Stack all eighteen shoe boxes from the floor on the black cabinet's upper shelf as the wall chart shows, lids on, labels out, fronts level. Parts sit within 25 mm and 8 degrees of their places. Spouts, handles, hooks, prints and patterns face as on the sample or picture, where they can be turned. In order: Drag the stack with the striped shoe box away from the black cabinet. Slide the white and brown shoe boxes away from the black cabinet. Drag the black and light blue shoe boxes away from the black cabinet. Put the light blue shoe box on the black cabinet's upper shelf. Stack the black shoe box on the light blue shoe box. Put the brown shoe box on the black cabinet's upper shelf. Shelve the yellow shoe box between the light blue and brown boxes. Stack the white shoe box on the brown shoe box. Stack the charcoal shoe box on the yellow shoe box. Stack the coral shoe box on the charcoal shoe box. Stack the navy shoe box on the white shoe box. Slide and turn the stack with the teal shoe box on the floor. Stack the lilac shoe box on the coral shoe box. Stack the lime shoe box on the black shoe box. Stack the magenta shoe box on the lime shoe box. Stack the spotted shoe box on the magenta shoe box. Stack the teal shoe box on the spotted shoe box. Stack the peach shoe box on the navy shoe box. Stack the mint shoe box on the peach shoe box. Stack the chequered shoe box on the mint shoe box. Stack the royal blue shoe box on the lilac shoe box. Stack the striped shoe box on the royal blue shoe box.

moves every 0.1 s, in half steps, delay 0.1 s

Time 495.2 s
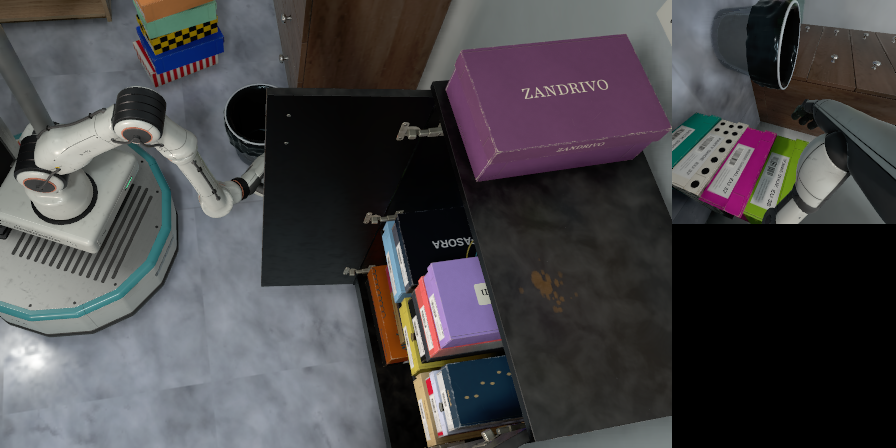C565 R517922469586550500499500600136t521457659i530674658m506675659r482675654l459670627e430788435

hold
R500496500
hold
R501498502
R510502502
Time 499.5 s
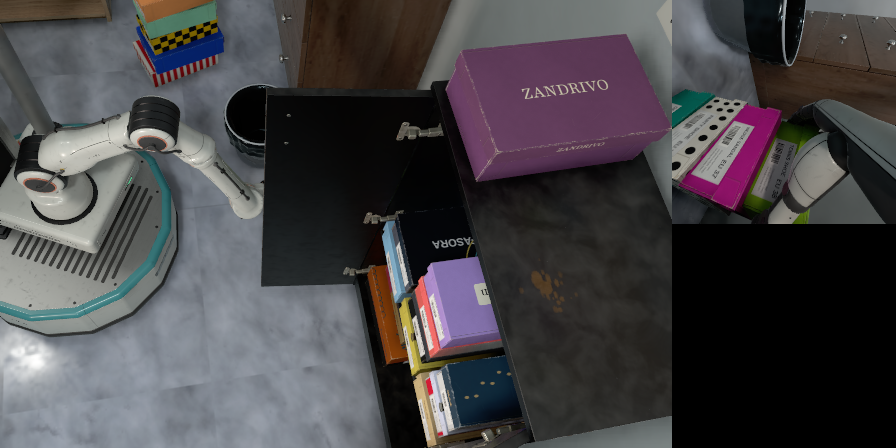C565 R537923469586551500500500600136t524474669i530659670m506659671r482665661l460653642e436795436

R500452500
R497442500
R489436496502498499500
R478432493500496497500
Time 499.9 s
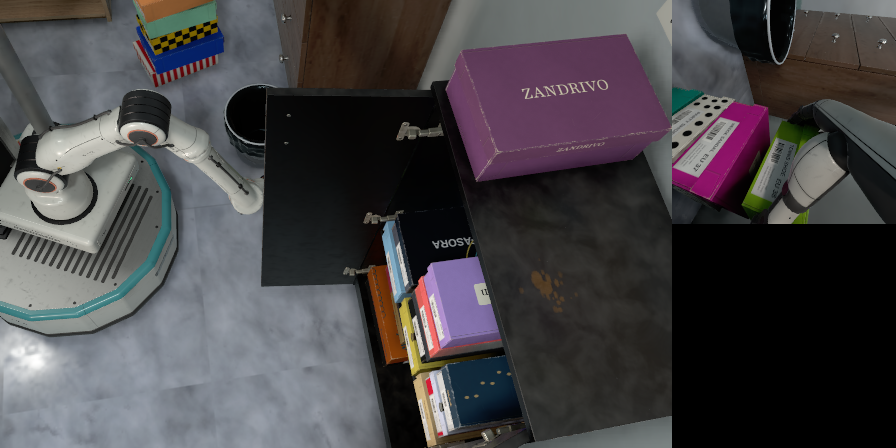C565 R537914469586550500500500600136t524475669i530659670m506659671r482665662l460653642e431789436

R463430487499492498500t496532507r501497502
R450428482500488500500
R435430474502484499500
R426434469500480497500t495532507r501495502
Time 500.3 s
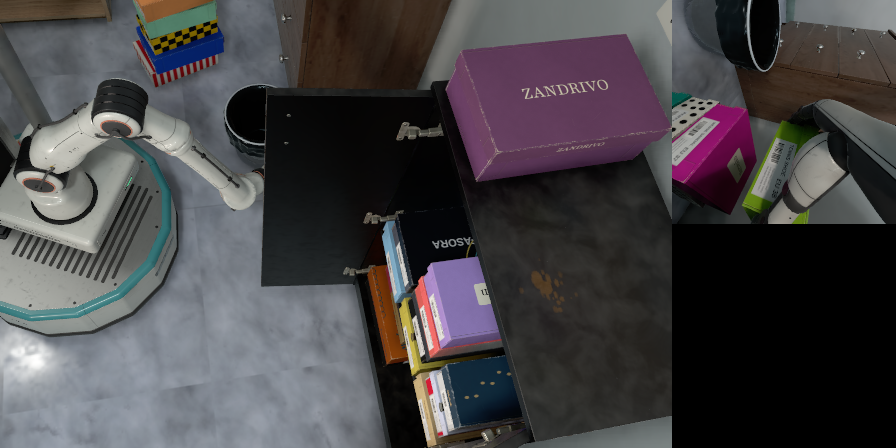C565 R529899467586550505494500600136t523475669i530659670m506659671r482665662l460653642e420778433

R421440463500476497500
R419446461500474500500
R417450458500472500500
R414454455500470500500
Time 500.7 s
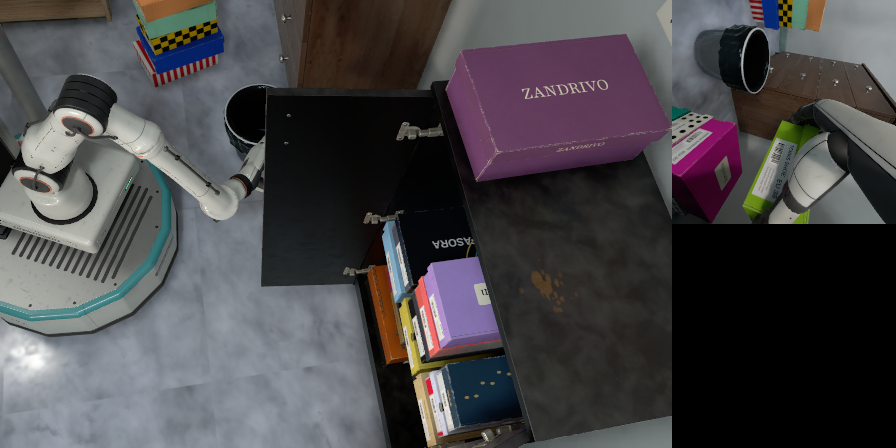C565 R512886461585549520477500597136t522475669i530659670m506659671r483665662l460653642e406769427

R413458454500470500500
R413464454498472501500
R410466453498472501500
R411470455500472500500
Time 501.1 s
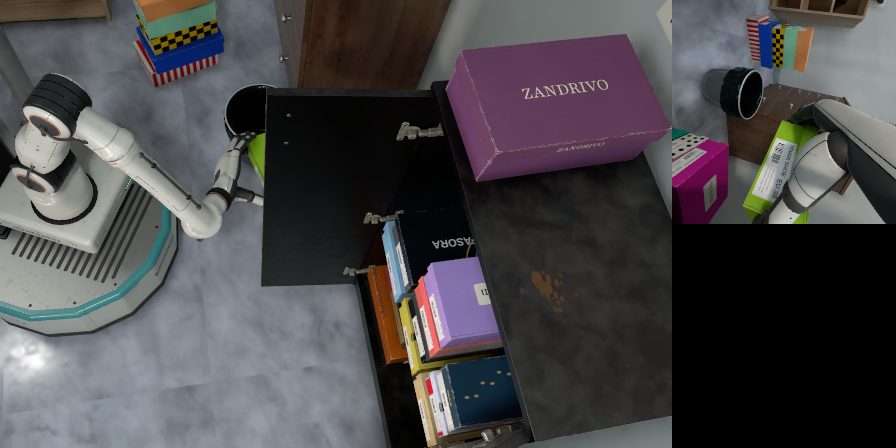C565 R493877452578549539456500590136t522475669i530659670m506659671r483665662l460653642e395764423

R410472453500474500500
R411474452500474500500
R409476452500474500500
R410478451500474500500
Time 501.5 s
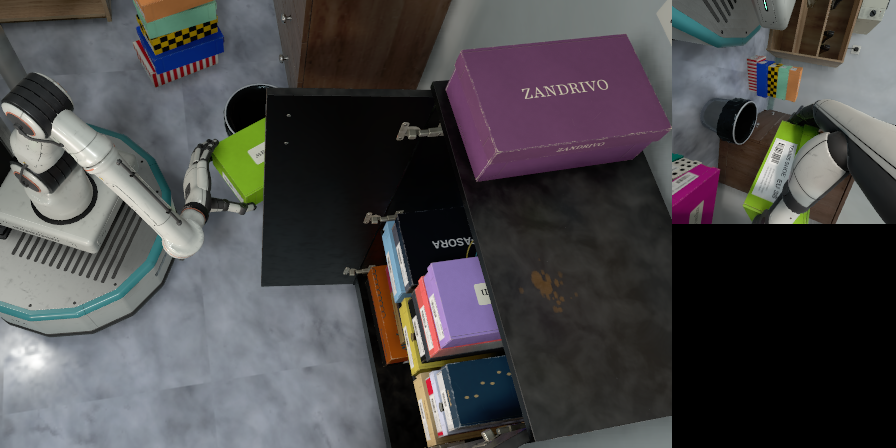C565 R473871443569549553439500579136t522475669i530659670m506659671r483665662l460653642e388762421

R412480449498474501500t496531507i500480506m500489502r500494503
R416484445498474501500
R418488438500474500500
R423494434500474500500
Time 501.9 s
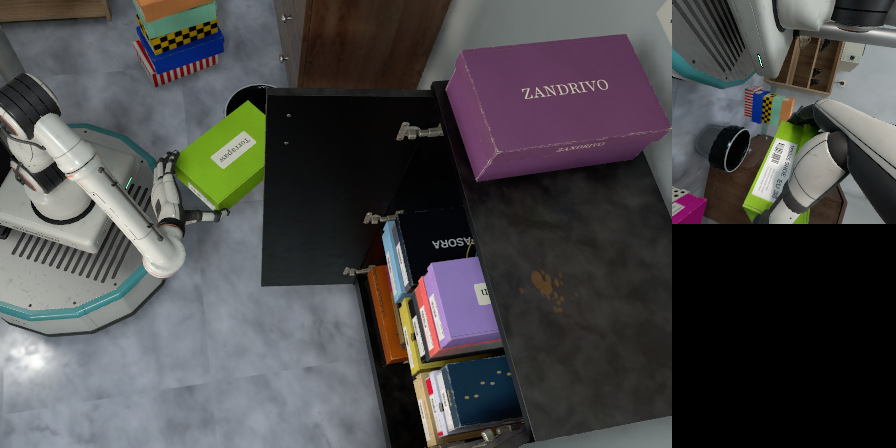C565 R453866432557550565425500566136t522474669i530659670m506659671r482665662l460653642e383761419

R424496430500472500500
R428498428500472500500
R434500430501476502500
R441500437501480502500
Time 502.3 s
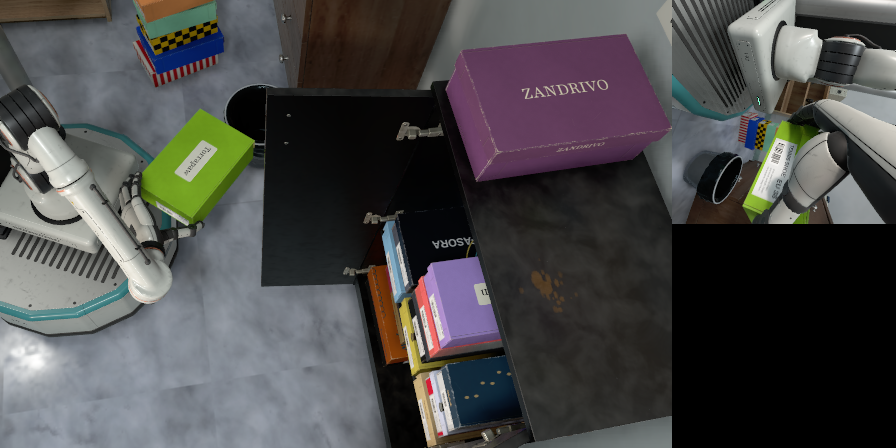C565 R435865417543550575413501549136t522474669i530659670m506658672r482665662l460653642e384763413

R454500452498484501500
R467500468498488501500
R483500483500494500500
R495500494
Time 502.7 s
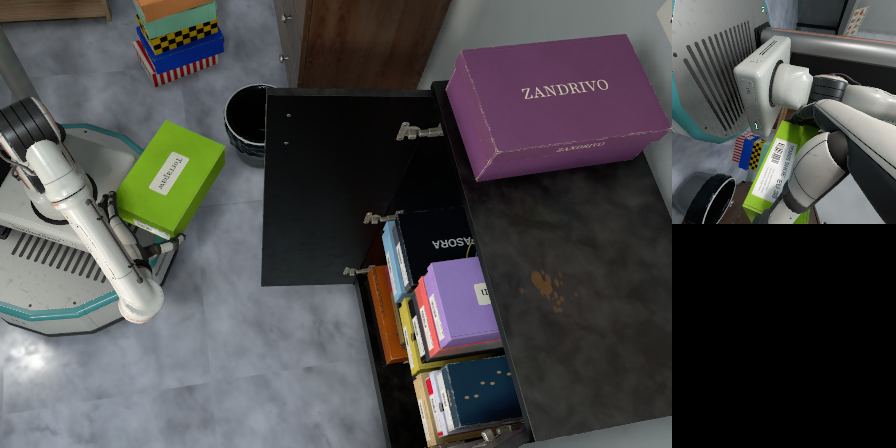C565 R425865407533550580408500538136t522474669i530659670m506658672r482665662l460653642e385764408

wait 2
Rt496530506r501493503
hold
R500500500
hold
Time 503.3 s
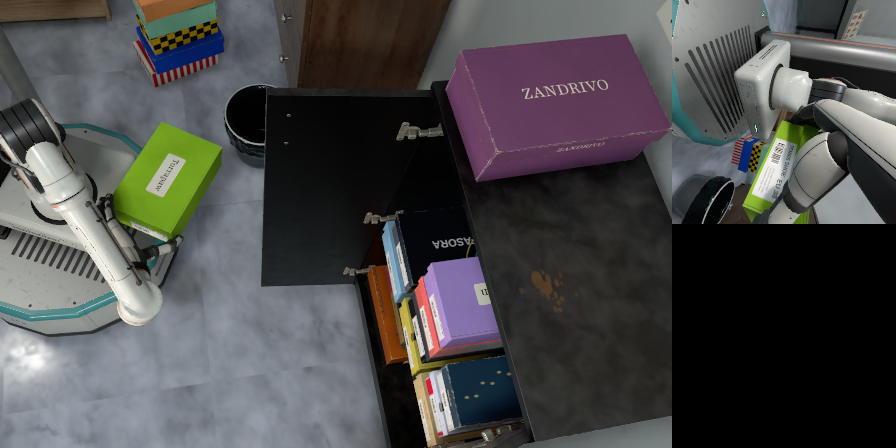C565 R424866406533550580407500538136t522475669i530659670m506659672r483665662l460653642e385765408

hold
hold
B502500496
B507499485
B514497469
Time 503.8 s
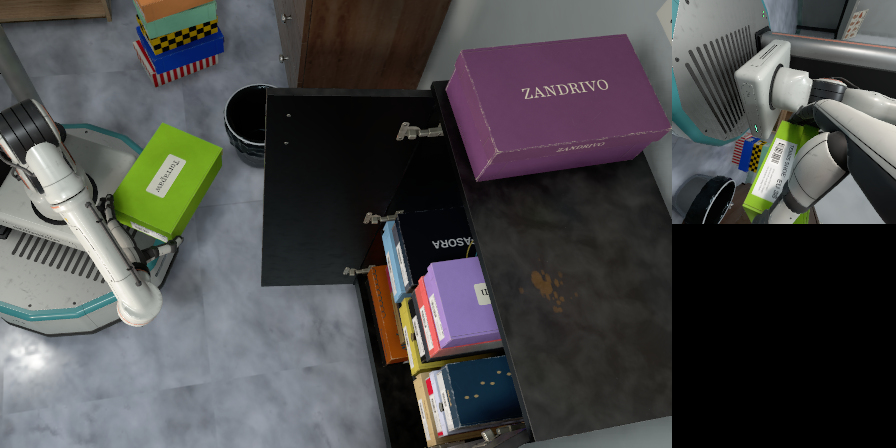C565 R424866405534550580408500539136t522475669i530659670m506659672r483665662l460653642e385765408

R500500500 B520495453
B524494443
B527494436
B529494432
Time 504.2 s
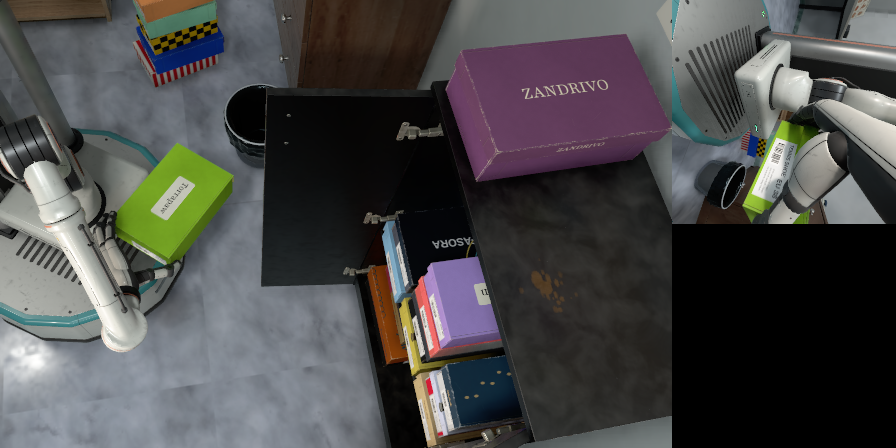C565 R426866390545550574415500552136t522475669i530659670m506659672r483665662l460653642e388765399

B528494434
B525494440
B520495450
B514497464
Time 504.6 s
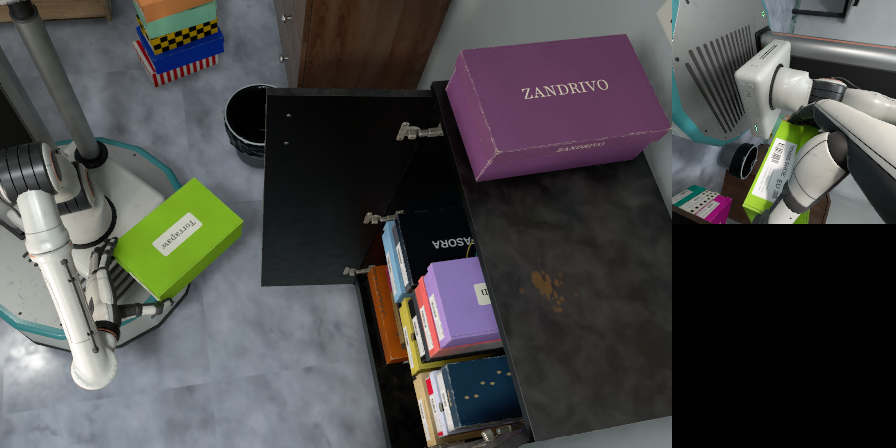C565 R426866370558550564426500567136t522475669i530659670m506659672r483665662l460653642e390765386

B508498480
hold
Rt496528506m500488502
hold
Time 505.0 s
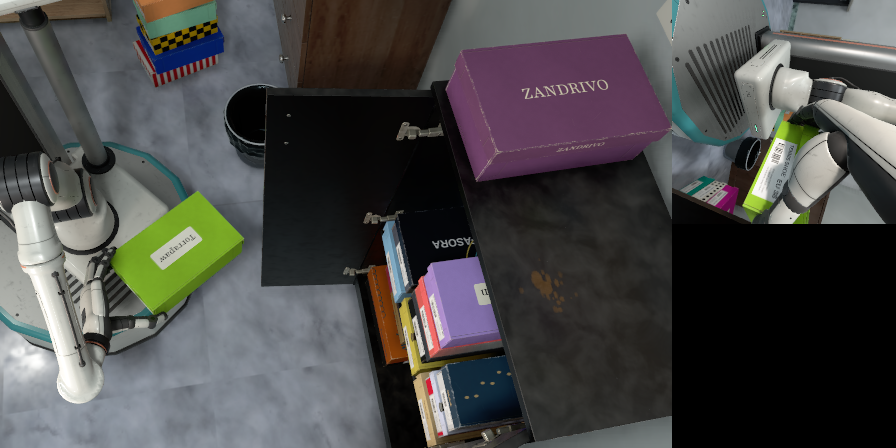C565 R425866364561550561430500571136t522475669i530659670m506659672r483665662l460653642e390765381

hold
hold
R509498487500504500500
R521498470500508500500
R534500454501512498500
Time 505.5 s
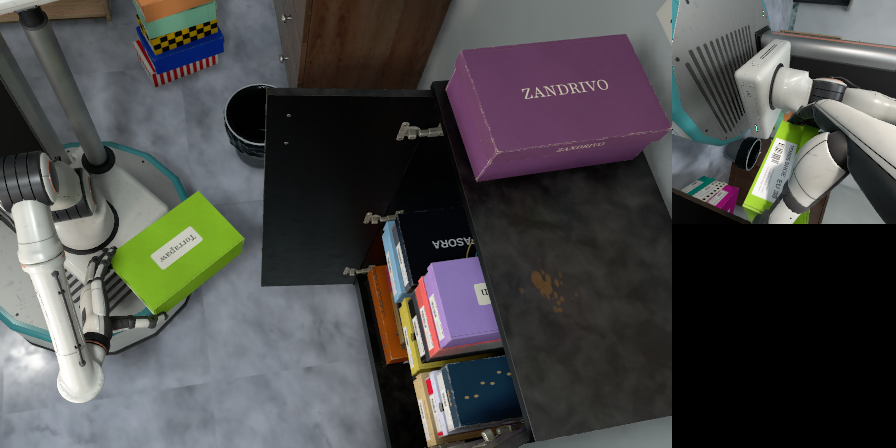C565 R426866364562551560430500572136t522474668i530659670m506658672r483665662l460653642e390765381

R545500440501514498500
R551498429501518498500
R558496424501520498500
R563490431499520497500
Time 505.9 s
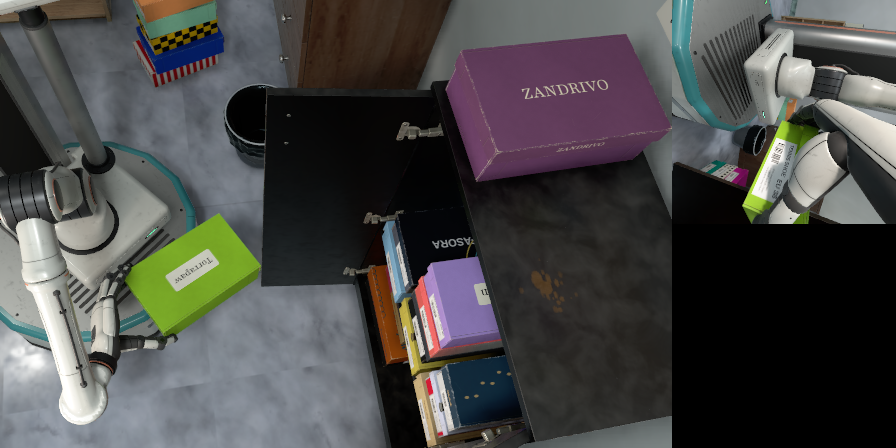C565 R435866351567551554438499578136t522474668i530659670m506658672r483664662l460653642e392769373

R566482444499520497500
R571468466500520496500
R574456490500518496500
R574444512500516496500
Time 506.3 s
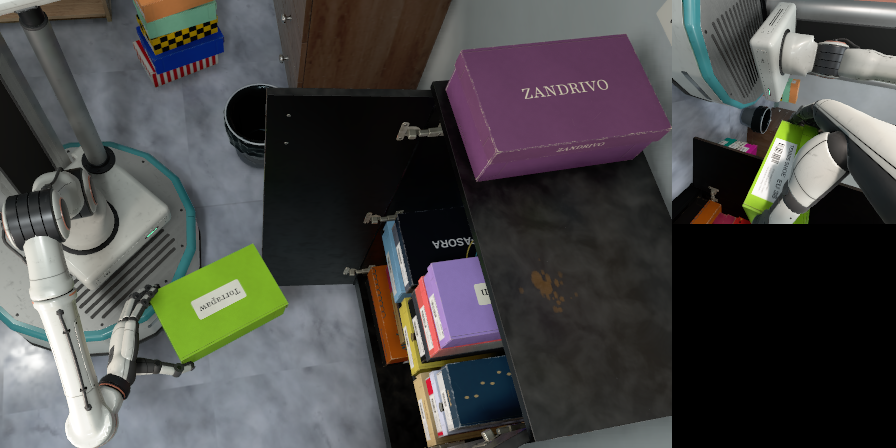C565 R450862338574550544449499586136t522474668i530659670m506658672r483664662l460653642e395773367

R573436529500514496500
R569432541501512494500
R567430545501510494500
R565432548503510495500
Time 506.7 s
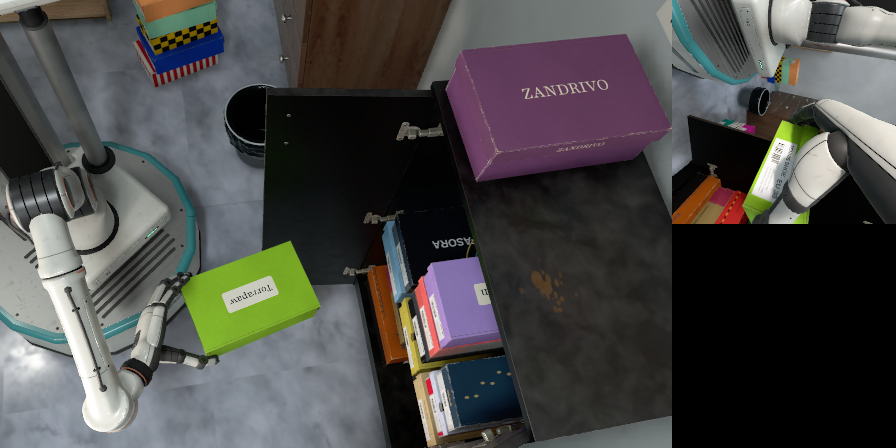C565 R467849342579549536458500591136t522474668i530659670m506658672r483664662l460653642e397768376

R563430549503510495500
R560428550503510495500
R560426550503510495500
R559426552502510492500
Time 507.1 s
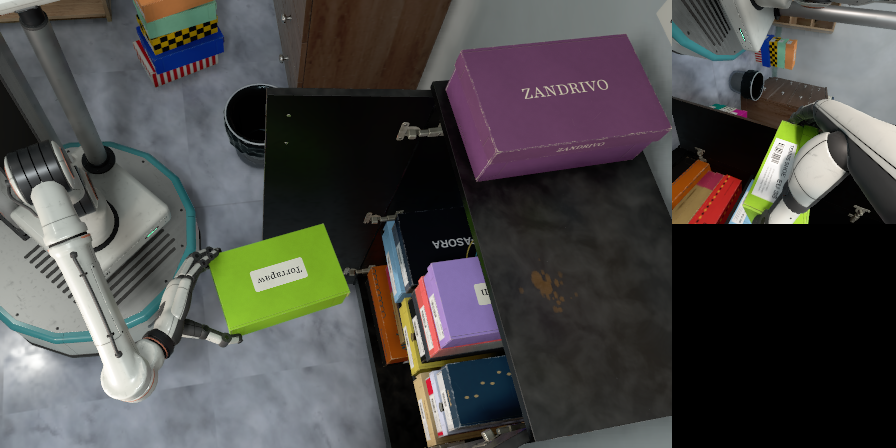C565 R481835352582548530466500594136t522474668i530659670m506658672r483664662l460653642e395763388

R556426553502510492500
R548430551503508495500
R540436545503508495500t496527506m499488502r501492503
R530450535501506494500
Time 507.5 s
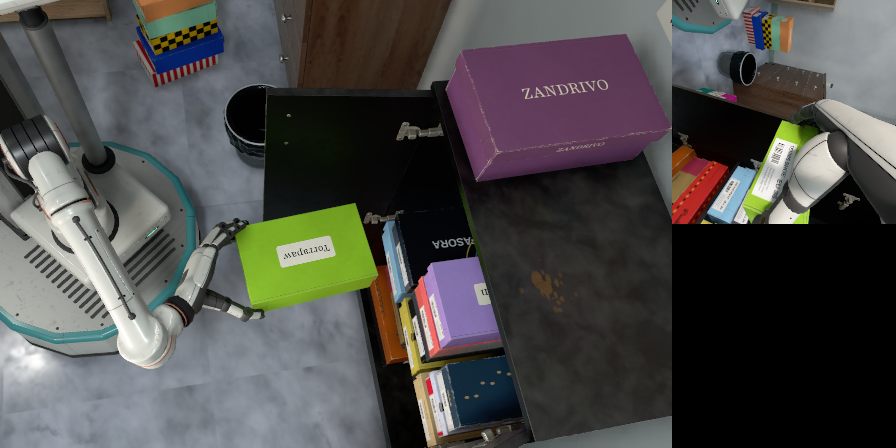C565 R493819363586546524473500596136t522474668i530659670m506658672r483664662l460653642e392760398

R519464525503504495500
R511480514502502496500
hold
hold
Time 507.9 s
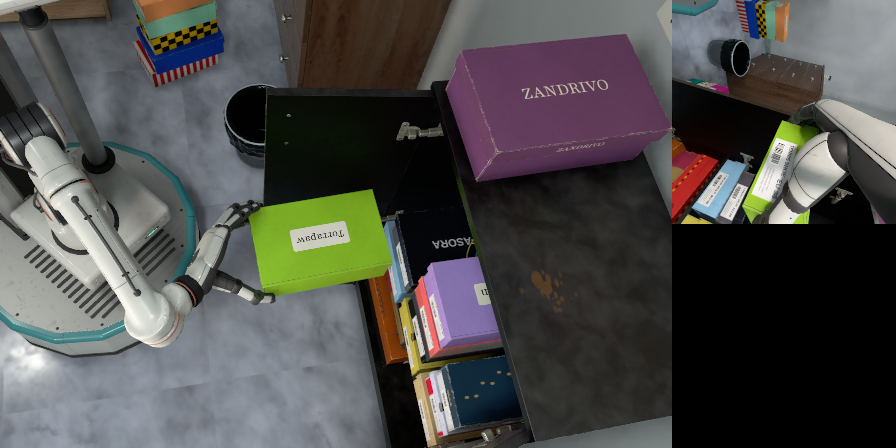C565 R499811368587545520477500597136t522474668i530659670m506658672r483664662l460653642e390759403

hold
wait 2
R497498501
hold
hold
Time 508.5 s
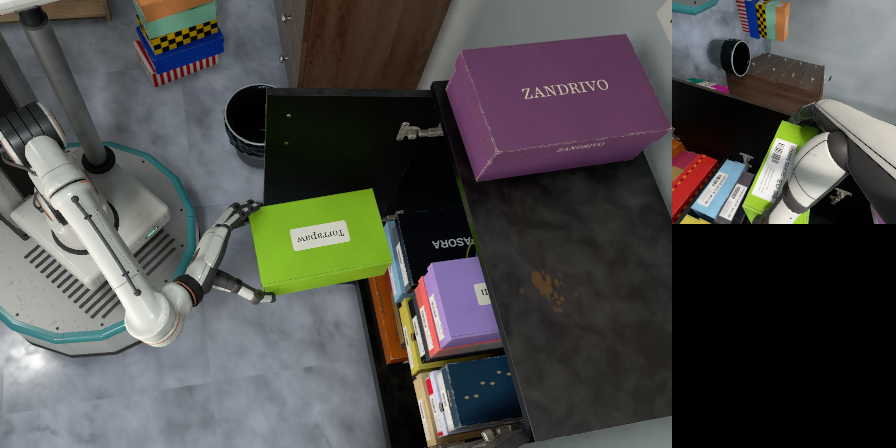C565 R498811368587544521477500597136t522474668i530659670m506658672r483664662l460653642e390759403

R498498499
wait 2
R505496503
R514496503501502498500
R526498506
R537498507499502497500
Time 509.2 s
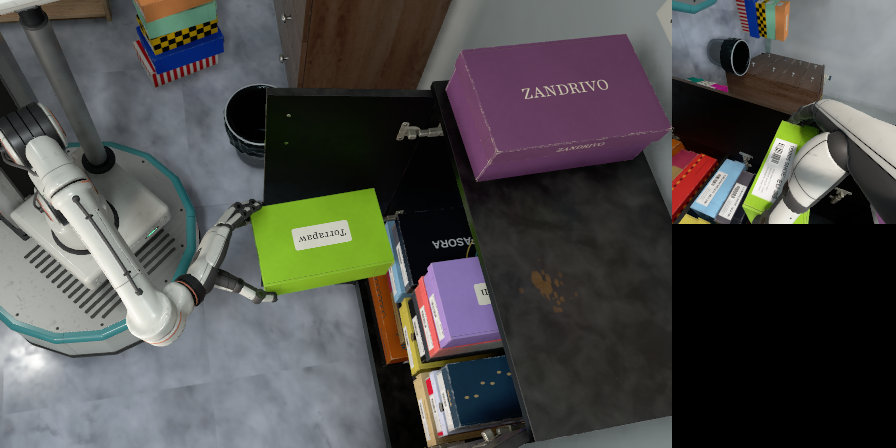C565 R500811368588544520478500597136t522474668i530659670m506658672r483664662l460653642e390759402

R549500509498504499500
R557502511t495526506i500481506
R561506512
R564506511
